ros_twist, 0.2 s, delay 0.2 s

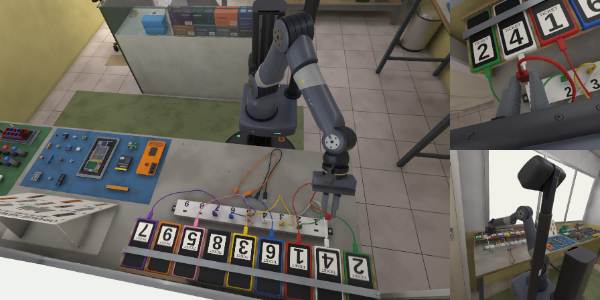R 628 227 177, 67 2 -74, -7 -99 -9, 15. Base. Camera 890 9 908, -52 -14 -84, -14 99 -8

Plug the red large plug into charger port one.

twist: {linear: {x: -0.013, y: 0.005, z: -0.173}, angular: {x: -0.09, y: -0.05, z: 0.06}}
gripper: {position: 0.000}
cmd_vel: {linear: {x: 0.000, y: 0.000}, angular: {z: 0.00}}
